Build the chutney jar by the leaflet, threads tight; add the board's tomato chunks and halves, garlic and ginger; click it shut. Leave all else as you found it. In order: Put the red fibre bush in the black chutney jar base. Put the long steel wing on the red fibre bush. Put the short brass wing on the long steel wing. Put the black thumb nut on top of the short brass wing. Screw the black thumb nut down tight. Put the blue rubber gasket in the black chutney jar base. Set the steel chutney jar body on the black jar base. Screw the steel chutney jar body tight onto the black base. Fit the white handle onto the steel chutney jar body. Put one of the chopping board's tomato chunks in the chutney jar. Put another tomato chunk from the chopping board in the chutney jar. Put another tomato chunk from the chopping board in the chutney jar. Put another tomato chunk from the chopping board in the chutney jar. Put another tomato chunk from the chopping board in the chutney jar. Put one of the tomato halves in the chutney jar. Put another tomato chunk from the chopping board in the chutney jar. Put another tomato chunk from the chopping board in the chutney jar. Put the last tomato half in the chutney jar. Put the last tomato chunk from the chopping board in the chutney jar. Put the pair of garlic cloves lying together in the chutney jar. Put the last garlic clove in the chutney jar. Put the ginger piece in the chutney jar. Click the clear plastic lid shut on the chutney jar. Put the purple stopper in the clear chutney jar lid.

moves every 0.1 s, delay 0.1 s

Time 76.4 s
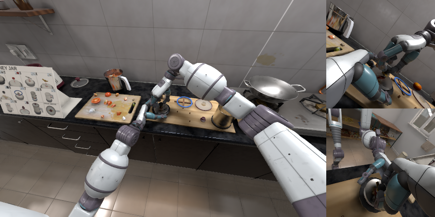C547 R498617368500600500413500450013t524535633i526581635m508554593e593583305 L497626363586531540538514408118t524497655i538348642m507369654e411653222 E510547

R500500501500504500500t500504500i501496500
R500501501500522500500t500498500i499500500e520504489
R501501501500542500500t500500499i500499499m500500499
R503500500500549500500t500503498i500497498m500499496
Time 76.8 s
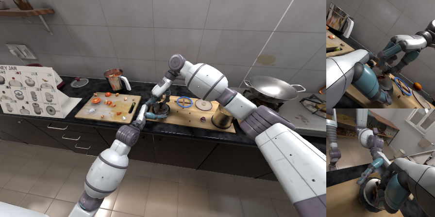C547 R499618368501600500402501479011t524536633i526579635m508554593e601585301 L497626363586531540538513408118t524497655i538348642m507369654e411653221 E510547

R502500499500549501500t501505498i501495498e531517474
R501499500501547501500t500504499m500500496
R501500500501546501500i501495499m500500496
R502500500501546501500t500504499m500500496
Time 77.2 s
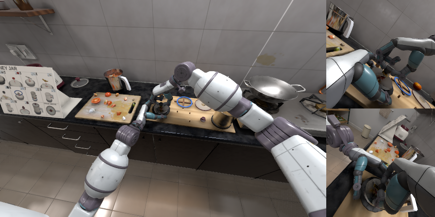C547 R499618368501600499411501546008t524537632i527578634m508554588e611590292 L497626363586531540537513408118t524497655i538348642m507369654e411653222 E510547

R502500500501546500500m500500496
R502500499501546500500m500500496
R501500499501549500500m500500496
R501500499501552499500
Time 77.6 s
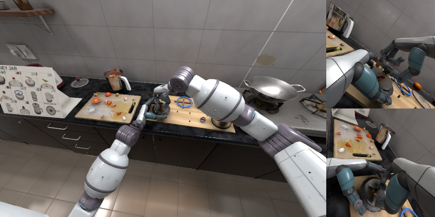C547 R500618368499600499452501587008t524537633i527578635m509554583e608596290 L497626364586531540537514408118t524497655i538348642m507369654e411653222 E510547

R501500499501552498500t501504499m500501497
R501500499501549498500
R500500499501534499500t501505498i501494498m500501498
R500500499501517498500
